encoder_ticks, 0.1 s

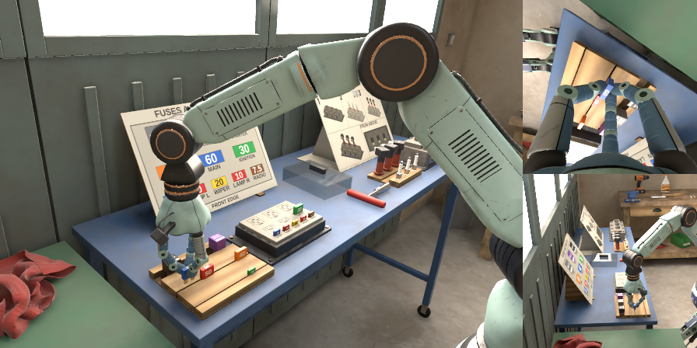R joints -18 28 82 -3 61 34, 509 168 58, -3 1 -100, 96 -27 -3, 3, tips 0 -14 146, 5 5 145, -6 5 144. Torso joints 186. Base. Camera 107 652 507, 43 -82 -38, -88 -48 4
1846,2367,2982,2017,2745,2437,3,0,-14,146,5,5,145,-6,5,144,186,0,0,2048

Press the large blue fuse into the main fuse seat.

1868,2333,2995,2021,2767,2414,11,0,6,134,-17,-10,127,14,-8,128,186,0,0,2048
